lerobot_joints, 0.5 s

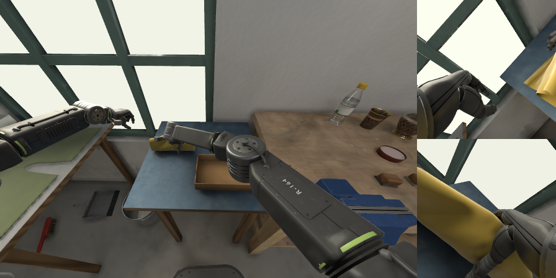R joints 79 -15 -100 40 -134 58 -106, 656 125 38, 10 0 -99, 99 -2 10, 81, tips 13 -24 95, 17 103 95, 3 104 96, -11 105 92, -25 101 74. L joints 92 55 -102 72 86 -31 9, 687 352 136, 23 -2 -97, -95 22 -23, 12, tips 13 -22 104, 13 -57 105, 5 -37 62, -9 -34 55, -18 -34 49. Torso joints 671. Base. Camera 138 -1 546, 73 -3 -69, -4 -100 0
{"right_j1.pos": 78.9, "right_j2.pos": -14.6, "right_j3.pos": -99.5, "right_j4.pos": 39.9, "right_j5.pos": -133.9, "right_j6.pos": 58.3, "right_j7.pos": -106.4, "right_grip.pos": 100, "right_thumb_x.pos": 12.7, "right_thumb_y.pos": -23.7, "right_thumb_z.pos": 95.2, "right_index_x.pos": 17.5, "right_index_y.pos": 103.4, "right_index_z.pos": 95.0, "right_middle_x.pos": 3.3, "right_middle_y.pos": 103.7, "right_middle_z.pos": 95.7, "right_ring_x.pos": -10.7, "right_ring_y.pos": 105.3, "right_ring_z.pos": 92.3, "right_little_x.pos": -24.6, "right_little_y.pos": 101.4, "right_little_z.pos": 74.4, "left_j1.pos": 92.4, "left_j2.pos": 54.8, "left_j3.pos": -102.0, "left_j4.pos": 72.4, "left_j5.pos": 86.0, "left_j6.pos": -31.1, "left_j7.pos": 8.6, "left_grip.pos": 15, "left_thumb_x.pos": 12.6, "left_thumb_y.pos": -22.0, "left_thumb_z.pos": 104.4, "left_index_x.pos": 12.6, "left_index_y.pos": -56.7, "left_index_z.pos": 104.9, "left_middle_x.pos": 5.5, "left_middle_y.pos": -36.7, "left_middle_z.pos": 62.0, "left_ring_x.pos": -8.7, "left_ring_y.pos": -34.2, "left_ring_z.pos": 55.2, "left_little_x.pos": -18.4, "left_little_y.pos": -33.6, "left_little_z.pos": 49.2, "t1.pos": 670.7, "forward.pos": 0.0, "left.pos": 0.0, "turn_left.pos": 0.0}

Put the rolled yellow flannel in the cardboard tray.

{"right_j1.pos": 77.7, "right_j2.pos": -15.3, "right_j3.pos": -100.2, "right_j4.pos": 38.1, "right_j5.pos": -134.4, "right_j6.pos": 56.9, "right_j7.pos": -106.3, "right_grip.pos": 100, "right_thumb_x.pos": 12.7, "right_thumb_y.pos": -25.7, "right_thumb_z.pos": 94.2, "right_index_x.pos": 17.5, "right_index_y.pos": 104.4, "right_index_z.pos": 95.0, "right_middle_x.pos": 3.3, "right_middle_y.pos": 104.7, "right_middle_z.pos": 95.7, "right_ring_x.pos": -10.8, "right_ring_y.pos": 105.2, "right_ring_z.pos": 92.4, "right_little_x.pos": -24.4, "right_little_y.pos": 101.4, "right_little_z.pos": 74.5, "left_j1.pos": 92.4, "left_j2.pos": 54.8, "left_j3.pos": -101.9, "left_j4.pos": 72.3, "left_j5.pos": 86.0, "left_j6.pos": -31.1, "left_j7.pos": 8.5, "left_grip.pos": 15, "left_thumb_x.pos": 12.5, "left_thumb_y.pos": -21.3, "left_thumb_z.pos": 104.6, "left_index_x.pos": 12.5, "left_index_y.pos": -57.4, "left_index_z.pos": 104.9, "left_middle_x.pos": 5.5, "left_middle_y.pos": -36.7, "left_middle_z.pos": 61.9, "left_ring_x.pos": -8.8, "left_ring_y.pos": -34.2, "left_ring_z.pos": 55.2, "left_little_x.pos": -17.7, "left_little_y.pos": -33.7, "left_little_z.pos": 48.4, "t1.pos": 670.7, "forward.pos": 0.1, "left.pos": 0.0, "turn_left.pos": 0.0}
